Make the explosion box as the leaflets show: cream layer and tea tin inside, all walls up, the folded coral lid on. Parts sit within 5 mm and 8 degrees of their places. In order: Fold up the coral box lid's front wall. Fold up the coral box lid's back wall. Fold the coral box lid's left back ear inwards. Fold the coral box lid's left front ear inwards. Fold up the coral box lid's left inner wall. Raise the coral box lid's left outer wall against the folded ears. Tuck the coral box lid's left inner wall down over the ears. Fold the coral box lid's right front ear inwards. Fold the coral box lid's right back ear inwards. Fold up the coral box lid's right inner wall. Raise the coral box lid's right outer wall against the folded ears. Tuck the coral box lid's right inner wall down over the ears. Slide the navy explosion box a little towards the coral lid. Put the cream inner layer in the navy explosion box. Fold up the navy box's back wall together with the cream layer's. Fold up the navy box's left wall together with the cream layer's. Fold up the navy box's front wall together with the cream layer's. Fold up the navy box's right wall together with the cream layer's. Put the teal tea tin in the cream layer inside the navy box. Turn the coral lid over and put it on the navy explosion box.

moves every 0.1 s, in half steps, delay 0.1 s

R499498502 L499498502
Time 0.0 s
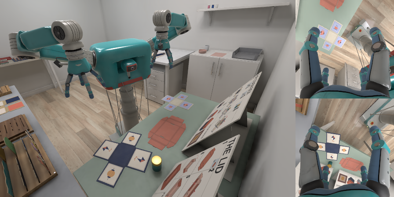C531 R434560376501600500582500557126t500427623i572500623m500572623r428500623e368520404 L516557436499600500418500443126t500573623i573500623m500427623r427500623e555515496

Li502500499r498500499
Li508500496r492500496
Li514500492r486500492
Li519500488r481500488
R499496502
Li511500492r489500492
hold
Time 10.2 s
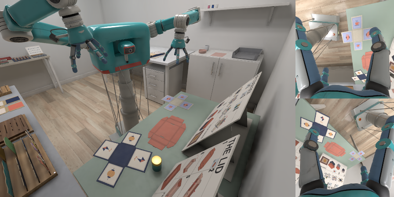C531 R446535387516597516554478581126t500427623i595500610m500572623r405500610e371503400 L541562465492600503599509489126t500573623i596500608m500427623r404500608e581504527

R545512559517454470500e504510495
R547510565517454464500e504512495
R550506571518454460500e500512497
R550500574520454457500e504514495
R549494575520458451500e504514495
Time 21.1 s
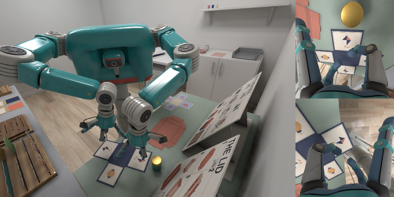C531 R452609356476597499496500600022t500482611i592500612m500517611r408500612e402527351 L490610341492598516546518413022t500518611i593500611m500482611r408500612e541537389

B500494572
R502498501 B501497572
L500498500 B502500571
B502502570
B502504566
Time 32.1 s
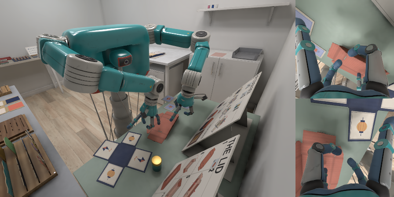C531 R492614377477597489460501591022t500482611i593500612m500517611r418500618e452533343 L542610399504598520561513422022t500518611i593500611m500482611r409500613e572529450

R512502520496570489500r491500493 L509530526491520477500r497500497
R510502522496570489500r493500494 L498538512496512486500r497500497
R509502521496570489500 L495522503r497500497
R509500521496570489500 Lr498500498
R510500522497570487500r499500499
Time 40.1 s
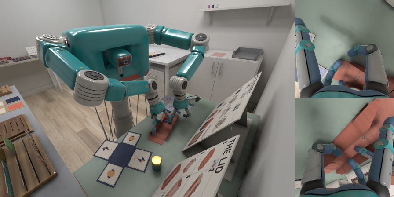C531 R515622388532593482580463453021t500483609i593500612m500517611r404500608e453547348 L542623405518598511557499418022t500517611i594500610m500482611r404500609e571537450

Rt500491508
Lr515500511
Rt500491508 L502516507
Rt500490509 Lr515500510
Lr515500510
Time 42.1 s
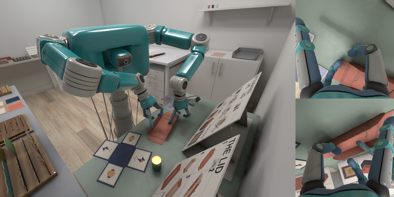C531 R507612386542588480590457499022t500482611i593500612m500517611r404500608e451529342 L542623404518598511557499418022t500517611i594500610m500482611r404500609e571537450

R509492458481438523500e500434497 Lr514500510
R509496458481436523500e505444504
R509498458479436522500e507448511 Lr514500510
R509500458479436522500 Le485506477
R509498458481438523500
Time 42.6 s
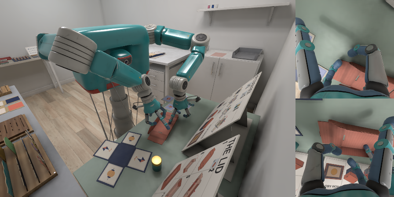C531 R509611375533593485580481557022t500482611i593500612m500517611r404500608e452514344 L542624404518598511557499418022t500517611i594500610m500482611r404500608e571537450

R509496458482438521500
R506500468485448518500
R503498484491472508500
L499514507
hold
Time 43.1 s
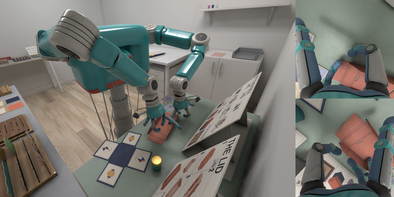C531 R510611367525596486551500586022t500482611i593500612m500517611r404500608e454509346 L542624405518598511557499418022t500517611i594500610m500482611r404500608e571536450

hold
hold
hold
R501500498
hold
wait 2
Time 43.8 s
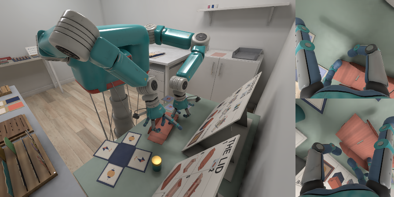C531 R511611367526596485551500586022t500482611i593500612m500517611r404500608e454509346 L542624405518598511557499418022t500517611i594500610m500482611r404500608e571536450

R503522500495498493500
R510540498490496487500
R532530487493496489500
R552508478
R557498488i505500496
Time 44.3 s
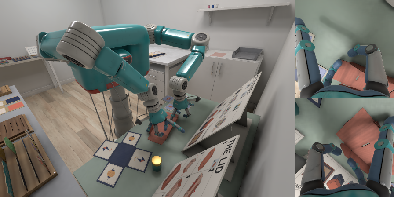C531 R517617364532593482549500587022t500482611i594500611m500517611r404500608e456516347 L542624404518598511557499418022t500517611i594500610m500482611r404500609e571536450

R551496504
R538498517503500497500e519510521
R525500526505500497500i504500496e514508517
R514502530505500497500i502500498 Lr513500510
R505504528505500497500
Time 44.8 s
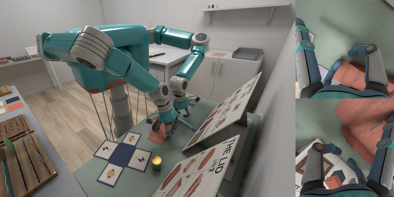C531 R526617369534593485549497587022t500482611i597500608m500517611r404500608e461519352 L542624405518598511557499418022t500517611i594500610m500482611r404500608e571536450

R500502516
R500500506
R515496504504500498500
R526488503i501500499
R519464490500502500500
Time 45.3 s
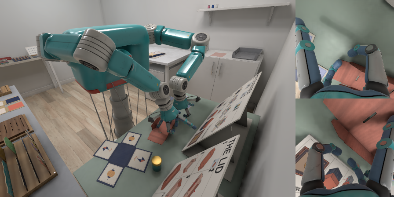C531 R530617371535593488548493587022t500482611i596500608m500517611r404500608e462520353 L542624405518598511557499418022t500517611i594500610m500482611r403500608e571536450

R501444477498502506500
R469464474505500525500i501500499
R441498487515498544500
R425508502523498553500 Lr514500510
R416504513527498554500
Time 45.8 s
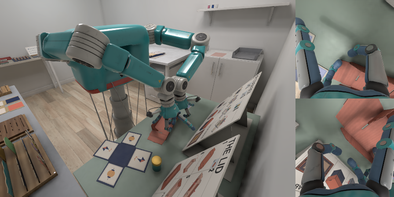C531 R519611368508600496549499587022t500482611i596500609m500517611r404500608e458518349 L542624405518598511557499418022t500517611i594500610m500482611r404500608e571536450

R410500521527500554500i501500499e490526487
R410502523526500550500e491526489
R443526518515500531500e497538497
R474550509i501500499e503540505 Lr514500510
R469538518e495518496
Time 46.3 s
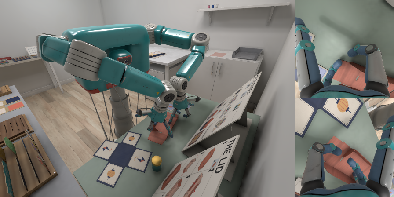C531 R500617373474595514549501587022t500482611i596500609m500517611r404500608e456527347 L542624404518598511557499418022t500517611i594500610m500482611r404500608e571536450

R456508531e488486487 Lr514500511
R460496542e497484495
R477496546r500500501e506492505 Lr514500511
R497500541504500498500e506498508 Lr513500510
R509502536508498496500r501500502 Lr513500510
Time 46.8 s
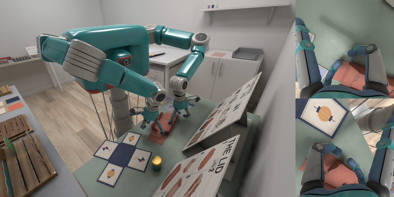C531 R493619383475596515549500587022t500482611i596500609m500517611r403500607e456525346 L542624405518598511557499418022t500517611i594500610m500482611r404500609e571536450

R518504528508500496500
R520504520505500497500
R515502510r502500502
R505500504r502500502
R495496512503500500500r498500498
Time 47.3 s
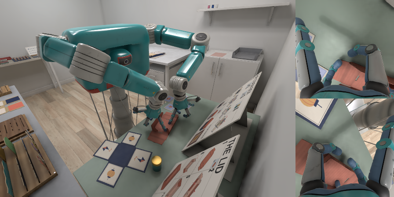C531 R496620388477595519549495587022t500482611i596500609m500517611r406500611e457528348 L542624405518598511557499418022t500517611i594500610m500482611r404500609e571536450

R489486522504500498500
R481462510500500500500
R483442486496500499500r497500497e484448482
R509464455496502483500e477460475 Lr513500509
R538500433496504468500e470482470
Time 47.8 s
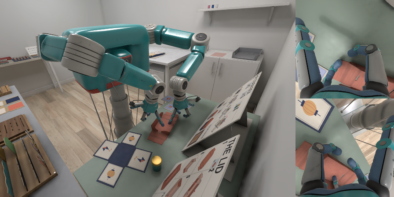C531 R495612386482597518549493587022t500482611i596500609m500517611r406500611e454520344 L542624405518598511557499418022t500517611i594500610m500482611r404500609e571536450

R543518421497504463500r497500497
R530522418496504468500 Li503500497r515500510
R507526417498502477500 Lr516500511
R488528424497502487500 Lr514500510
R487518453 Lr513500509
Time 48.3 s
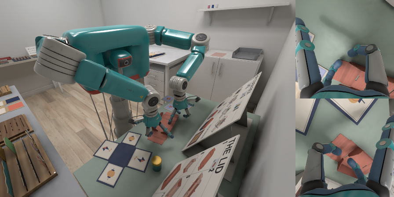C531 R500618364507599515549483586022t500482611i596500609m500517611r406500611e442523335 L542624404518598511557499418022t500517611i594500610m500482611r404500608e571537450

R496506486500500497500
R500500500 Lr512500509
Lr512500509
R500500500 Lt500505500m500496500
R500520500 Lt500513500m500487500r512500510
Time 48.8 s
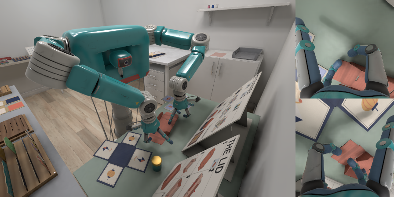C531 R500619362508598515548483586022t500482611i596500609m500517611r406500611e441524334 L542624404518598511557499418023t500518611i594500610m500482611r404500608e571537450

R500540500 Lt500516504m500479508
R500538503 Lt500521511m500478511r513500511
R503524505 Lt500527511m500472510r516500512
R508510512 Lt500528507m500475505
R509504521 Lt500520502m500479501r516500512
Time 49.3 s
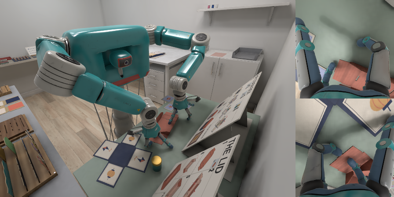C531 R501627363508599515549483586020t500483610i596500609m500517611r406500611e443529335 L542623404518598511557499418091t500553623i594500610m500448623r404500609e571537450

R507496516504498498500 Lt500511500m500488500r514500510
R504492511508498496500t500499502 Lr514500510
R504490508512500495500t500501501
R502490507514500493500t500503500
R502490507511500493500
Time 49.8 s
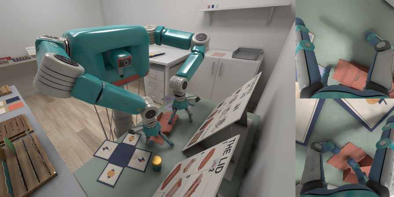C531 R501625365512597521547476585026t500478613i596500609m500517611r406500611e440531334 L542624404518598511557499418113t500563623i594500610m500437623r404500609e571537450

R504490508509500495500t500505498
R505488509504500498500t500506497
R507488511500500500500t500508496
R507486514496498502500t500509495e518482510
R507486516495498503500
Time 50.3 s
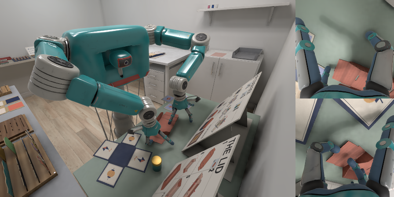C531 R502623365512597522547475584026t500478614i596500609m500517611r406500611e440529333 L542623404518598511557499418113t500563623i594500610m500436623r404500609e571537450

R510488519495500503500t500510494
R510490522t500511494 Lr513500510
R512492523504498498500
R513496524509498495500t500509496 Lr513500509
R510500519515500492500 Lr512500509
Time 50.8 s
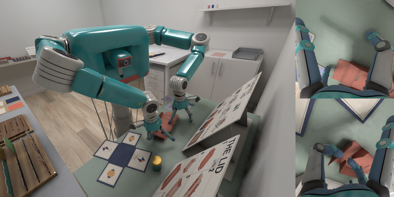C531 R504620369512597522547475584014t500489605i596500609m500517611r406500611e442527335 L542624405518598511557499418114t500564623i594500610m500436623r404500609e571537450

R507498514519500490500t500499502
R507496514523500488500t500497504
R507496516523500488500t500495506
R507498516520500488500t500494506
R507502516516500490500t500493505 Lr513500510
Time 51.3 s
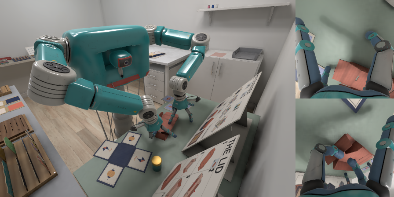C531 R506620373522589539544455578017t500487609i596500609m500517611r406500611e436536331 L542624405518598511557499418114t500564623i594500610m500436623r404500608e571537450

R508506515507500495500t500494504
R510508513499500502500t500495503
R505506509496500502500
R502500501t500494501m500503500
R493494489503500500500t500495500e490496494
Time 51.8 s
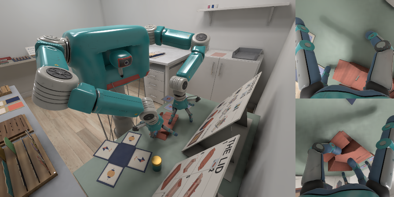C531 R508621376523588541543453577024t500480613i596500609m500518611r406500610e437538332 L542624405518598511557499418114t500564623i594500610m500436623r403500608e571537450

R488490480506500500500t500495499m500504500e481498489
R488492480499500502500t500494499m500505500
R492498485489500507500 Lr514500510
R493504489485500508500t500495499m500505500r497500497
R495506493484500507500t500499499m500504500
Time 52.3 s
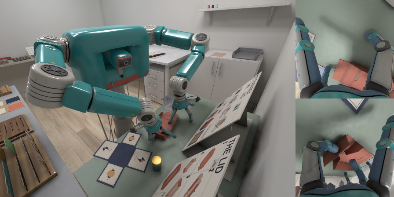C531 R505621372520591537545458579038t500472612i596500609m500524611r406500610e436534332 L542624405518598511557499418114t500564623i594500610m500436623r404500608e571537450

R498506496482500509500t500498499m500506500
R500506500485500508500t500499500
R501504498491500505500
hold
hold
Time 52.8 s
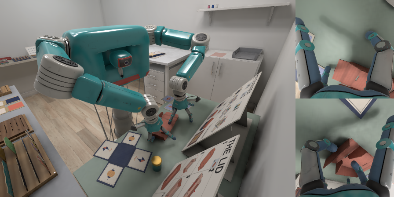C531 R505623371515595527547470583046t500470611i596500609m500530611r406500610e441531334 L542624404518598511557499418114t500564623i594500610m500436623r404500608e571537450

Lr514500510
R500500503499500502500
R502514507488500508500
R505526512477498512500 Lr515500511
R509520521482498509500 Lr513500510
R509506521t500498501i501500499r498500498e526496522
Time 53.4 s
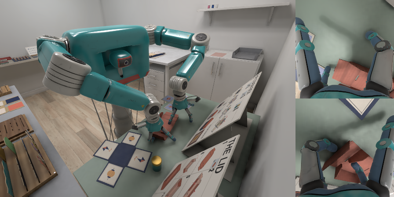C531 R505626372509598516547481586045t500471610i596500609m500530611r406500610e449530340 L542624405518598511557499418114t500564623i595500610m500436623r404500608e571537450

R504496514507500498500t500500501i499500500m500496499r499500499 Lr514500511
R502490507518500491500t500503500i497500502m500493497r501500501
R497486500533500483500t500506499i495500504m500492497r504500503
R497480497545502475500t500505499i495500504m500496499r506500504 Lr513500510
R497478497553502471500t500506498i496500503m500497499r506500504
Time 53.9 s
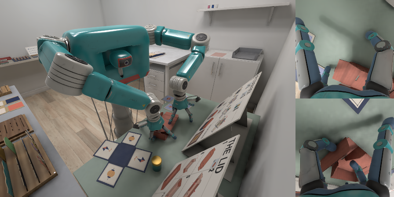C531 R506624374516594531546465582041t500469611i589500614m500523609r409500613e439535333 L542624405518598511557499418114t500564623i595500610m500436623r404500609e571537450

R498476499557500469500t500504499i499500501m500500501r506500504
R500478503551500470500t500503499i501500499m500501500r506500504
R505482509543500474500m500502501r504500503
R509486518535500480500t500505500i503500498m500499500r502500501e468562513
R510488522528500485500i502500498m500497500e484546516
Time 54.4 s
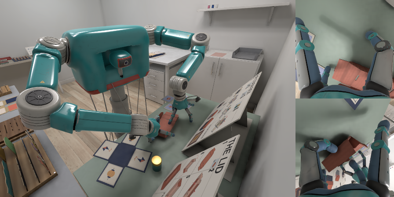C531 R506618374537566566532425557037t500473608i585500617m500523609r417500618e420555330 L542623404518598511557499418114t500564623i595500610m500436623r404500609e571537450

R510494522519500490500t500503502i501500499m500495498r501500501
R507498516512500492500t500499503i499500500m500497499r504500502
R505498507t500501502i496500502m500497500r503500501 Lr512500509
R502502501i495500503r500500499
R500504500t500502501i494500503m500496499r501500500
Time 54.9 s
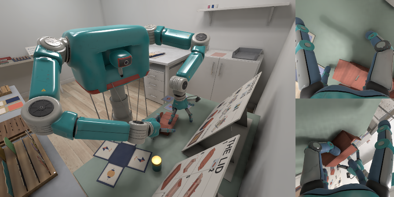C531 R508617377541555573527416548027t500479608i584500617m500519608r421500620e419561332 L542623405518598511557499418114t500564623i595500610m500436623r404500609e571537450

R498504499t500502501i495500503m500498500r502500501 Lr513500509
R497504497i498500501m500498500r501500501 Lr514500509
Rt500502500i501500500m500498500r499500500
R500502497i502500499m500498500r497500499 Lr515500510
Rt500502500i503500498m500498500r497500498
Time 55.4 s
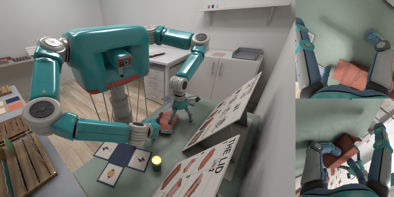C531 R507618377541555573526416548021t500481609i581500620m500516608r420500620e419562333 L542624404518598511557499418114t500564623i595500610m500436623r404500608e571537450

Rm500498500r497500498
Rt500502500i502500498
Rt500502500i502500499m500498500r498500499
Rt500502500m500498500 Lr515500511
Rt500502500
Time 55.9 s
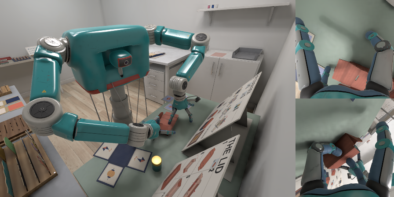C531 R507618376541555573527416548017t500483609i584500617m500513608r416500618e419562333 L542624404518598511557499418114t500564623i595500610m500436623r404500608e571537450

Rt500502500m500498500
Rt500500502i511500492m500504503r489500492 Lr514500511
Rt500500502 Lr515500511
Ri510500492r490500492
Lr514500511
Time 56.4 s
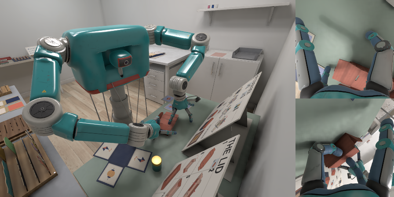C531 R507618376541555573526416548018t500484611i593500611m500515611r407500611e419562333 L542624405518598511557499418114t500564623i595500610m500436623r404500608e571537450

hold
R500500503
R502500507497500503500 Lr515500511
R505500509488500508500t500499501 Lr516500511
R505500509470500517500
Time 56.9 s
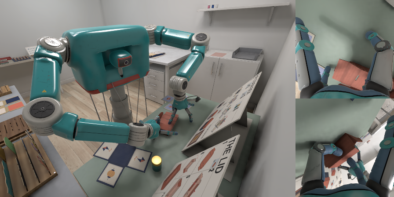C531 R508619377540557572528418549019t500484611i596500608m500516611r404500609e420559332 L542623404518598511557499418114t500564623i595500610m500436623r405500609e571537450

R504502508455500525500e567402486 Lr514500510
R504502508447500529500 Lr512500509
R503504505446500530500
R502504504447500529500
R502506501447500529500
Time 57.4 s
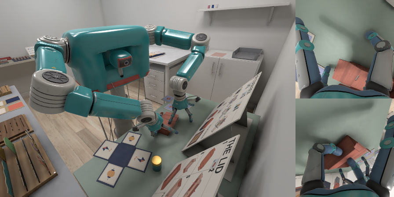C531 R508620378522589540544455578020t500483612i596500608m500516611r404500608e442532335 L542624405518598511557499418114t500564623i595500610m500436623r404500608e571537450

R502508501450500528500e590436573
R503508500457500524500t500501500 L496506505
R503502500476500513500 L484484494
R500500500 L475462489r512500509
R497498500499500502500t500501499 L481452492r510500507
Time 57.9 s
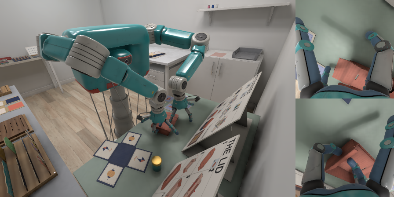C531 R508622378503600507549493587020t500484612i596500608m500517611r404500608e457523348 L540621404519597513557500418114t500564623i595500610m500436623r411500615e569535447

L490456494500498497500t500501500m500499500r496500497
R500498503 L483474496493484505500r492500494
Rm500499500 L474490491487472510500
L469498490484468510500r492500493
L469500490483466511500t500501500m500499500
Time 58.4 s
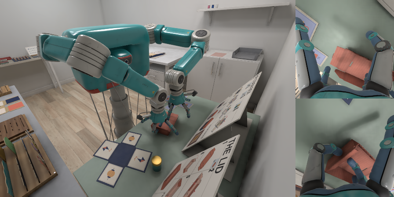C531 R508623378503600506549493587019t500484611i596500608m500517611r404500608e458523348 L535614401515598510568498427115t500565623i595500610m500436623r409500612e570533448

L469500490481466513500
L469498490483468511500m500499500
Rt500500499 L468500491484468513500
L466500490484468513500t500501500m500499500
L468502491483468511500
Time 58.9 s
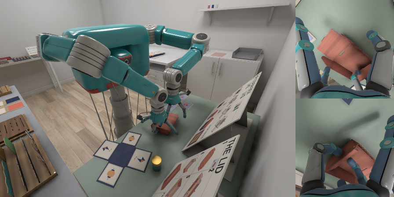C531 R508623378503600506549493587019t500484611i596500608m500516611r404500608e458523348 L526615398502600497588497452118t500566623i595500609m500434623r404500608e571538451

L472510490485472511500
L478528492489476509500r501500501
Rt500501500 L482536493493482505500t500493500i501500499m500506500r499500500
L488522498t500487500m500513500
hold
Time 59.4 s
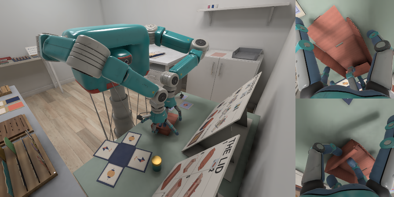C531 R508623378503600506549493587019t500484611i596500608m500516611r404500608e458523348 L519621395496599487596500473113t500563623i595500610m500437623r403500608e570546452

Lt500492500m500505500
Lt500504501m500504501r501500501
Lt500500502i499500501m500511501r503500502
Lt500493502i496500503m500519501r506500505
Lt500486500i494500505m500521498
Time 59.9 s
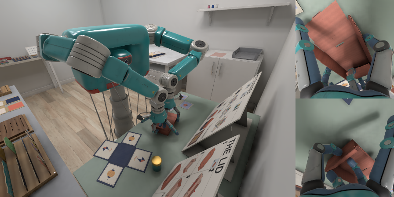C531 R508623378503600506549493587019t500484611i596500608m500516611r404500608e458523348 L519621395496599487596500473096t500557624i594500611m500448624r405500610e570546452

Lt500484498i494500505m500519497r505500504
Lt500487498i495500504m500515497r505500504
Lt500492499i495500503m500511499r505500504
Lt500495500m500507500r506500504
Lt500497500i499500500m500505500r504500503
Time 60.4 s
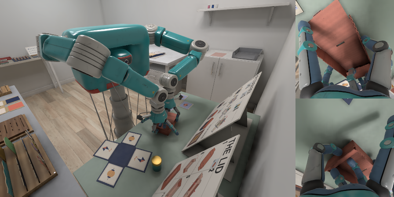C531 R508623378503600506549493587019t500484611i596500608m500516611r404500608e458523348 L519621395496599487596500473086t500552623i586500617m500453623r412500616e570546452

Lt500498500i499500501m500503500r501500500
Lt500499500i499500500m500503500r498500499
Lt500499500i501500499m500502500r495500496
R499500502497500500500t500502499m500497499 Lt500499500i504500497m500501500r493500495
R497504500492500504500t500505497i498500502m500493496r503500503 Lt500499500i506500496r493500495
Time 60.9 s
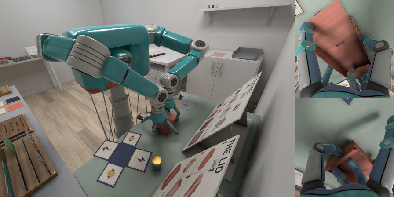C531 R508623378503600506549493587019t500484611i596500608m500516611r404500608e458523349 L519621395496599487596500473088t500553623i585500617m500452623r414500617e570546452

R497508497489500507500i496500503r504500504 Li506500496m500501500r494500495
R495508496492500504500i495500504r505500504 Li505500497
R495508496t500502500i495500504m500495498r505500504 Lt500500501i504500497m500501500r496500497
R495506496t500502500i495500503m500495498r504500503 Lt500501500
R497504497t500502500i495500504m500495498r505500504 Lt500500499m500501500r497500498
